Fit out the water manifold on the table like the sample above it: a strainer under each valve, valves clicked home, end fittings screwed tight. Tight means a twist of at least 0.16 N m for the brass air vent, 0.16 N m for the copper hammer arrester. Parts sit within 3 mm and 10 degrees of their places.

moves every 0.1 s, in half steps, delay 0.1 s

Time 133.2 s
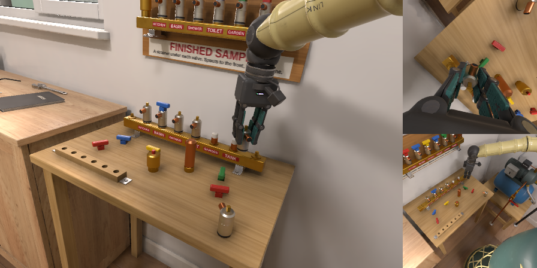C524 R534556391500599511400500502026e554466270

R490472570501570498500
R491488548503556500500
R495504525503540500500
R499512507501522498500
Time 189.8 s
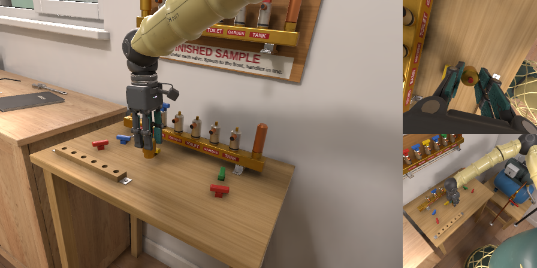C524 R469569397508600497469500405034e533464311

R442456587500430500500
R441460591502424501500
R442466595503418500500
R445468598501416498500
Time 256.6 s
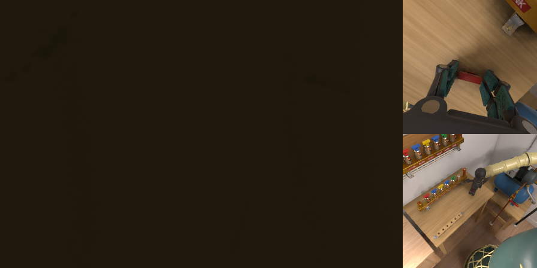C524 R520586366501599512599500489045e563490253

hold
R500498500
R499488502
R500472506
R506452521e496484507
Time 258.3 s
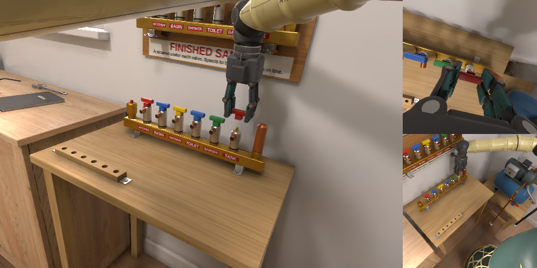C524 R532549403506599510588500453045e553473280

hold
R500502500
hold
hold
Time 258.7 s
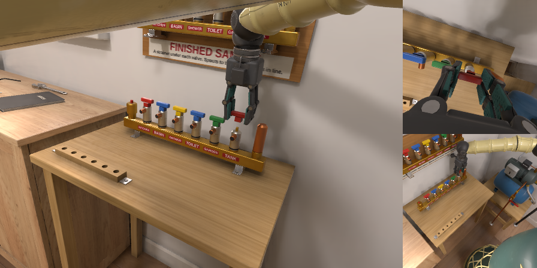C524 R532551403506599511588500453045e553474280

hold
hold
R497506500
R498512499502498501500
R500520500
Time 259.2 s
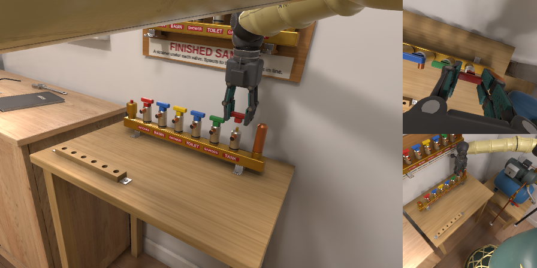C524 R532552403506599511588500453045e553474280

R500524500
R498522499
R497516500e502514504
R498510499
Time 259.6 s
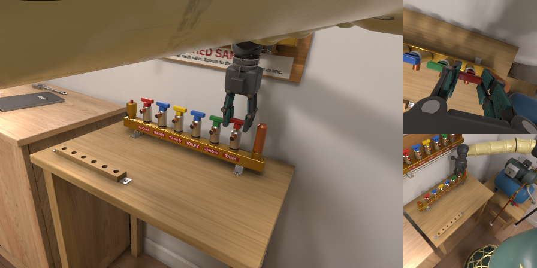C524 R532556403506599511589500454045e554477280

R498504499499500502500
hold
hold
R498504499
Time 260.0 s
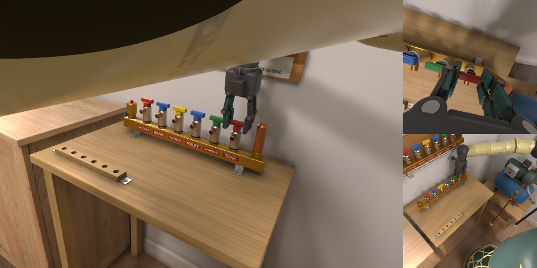C524 R532557403505599511589500453045e554478280

R498506499500500500514
R498506499498500499506
hold
hold
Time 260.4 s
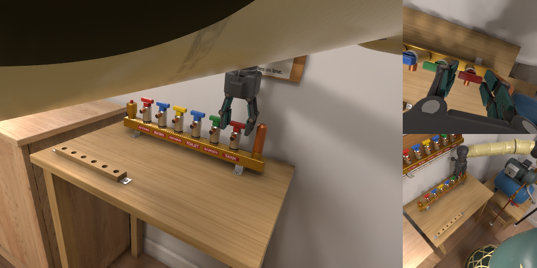C524 R532558402506599511589500453059e554478281

hold
hold
hold
hold
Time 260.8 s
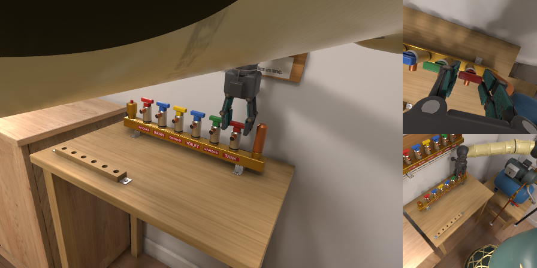C524 R532558402506599511589500454051e554478281

R500498500
R500488500
R498474499
R495460493
R490454481
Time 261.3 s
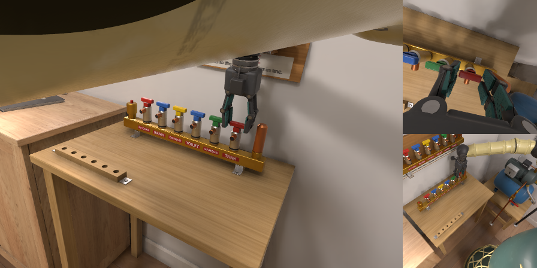C524 R531554402506599511589500454051e554475280

R475454455499500502500
R460458429497500503500
R453464413493500505500
R450472407489500507516
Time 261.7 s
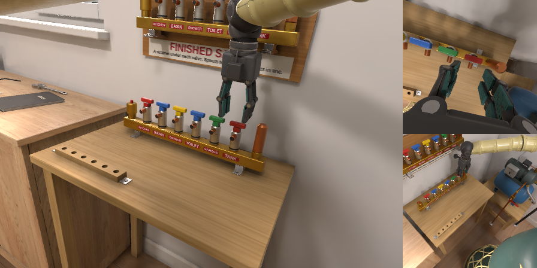C524 R525545390505599510588500453051e555469268

R452486417486500507500
R462496431488500505500e507500467
R475510458490500505500e507508482
R490518481
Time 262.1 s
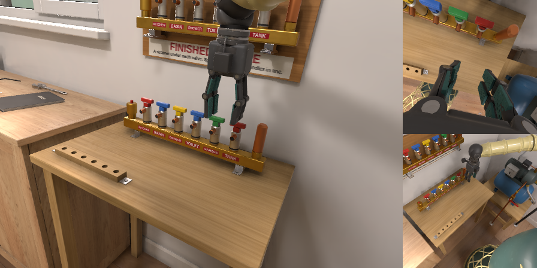C524 R516542373501600502588500453051e557468260

R495514496496500502500
hold
hold
hold
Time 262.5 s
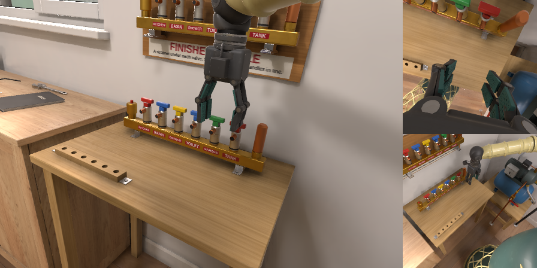C524 R515544372500600500588500453067e557468261

hold
hold
hold
hold
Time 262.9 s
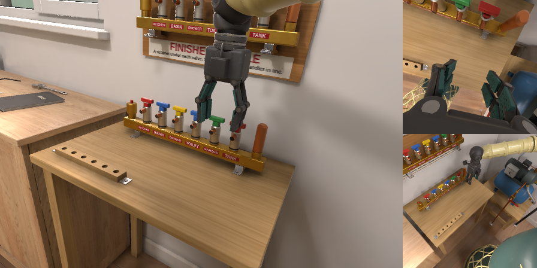C524 R515544372500600500588500453067e557468261

hold
hold
hold
hold
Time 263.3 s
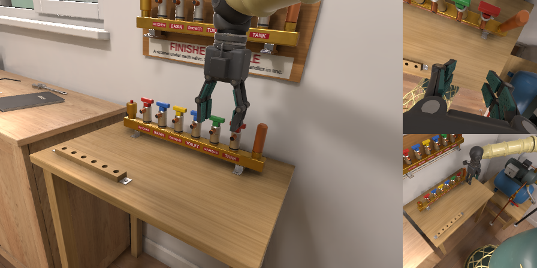C524 R516544372500600500588500453067e557468261

done
